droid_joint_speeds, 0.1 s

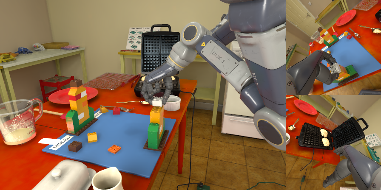R joints 15 53 61 97 -11 -113 -75, 399 -502 238, 0 0 -100, 100 -1 0, 96, tips 15 -12 123, 21 106 124, 4 106 125, -13 107 122, -28 104 102. L joints 56 -24 -91 119 -52 -88 39, 353 60 154, 0 0 -100, -93 -38 0, 25, tips 15 -26 124, 25 -66 125, 7 -66 126, -10 -43 56, -22 -42 51. Torso joints 626. Base. Camera -2 584 414, 58 -73 -35, -79 -62 -2

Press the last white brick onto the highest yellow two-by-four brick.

[-0.01, 0.00, 0.00, -0.01, 0.00, 0.01, 0.00, 0.00, 0.000, 0.000, 0.000, 0.000, 0.000, 0.000, 0.000, 0.000, 0.000, 0.000, 0.000, 0.000, 0.000, 0.000, 0.000, -0.08, 0.05, 0.11, -0.03, 0.09, 0.04, -0.01, 0.90, 0.000, 0.000, 0.000, 0.000, 0.000, 0.000, 0.000, 0.000, 0.000, 0.000, 0.000, 0.000, 0.000, 0.000, 0.000, 0.001, 0.000, 0.000, 0.00]
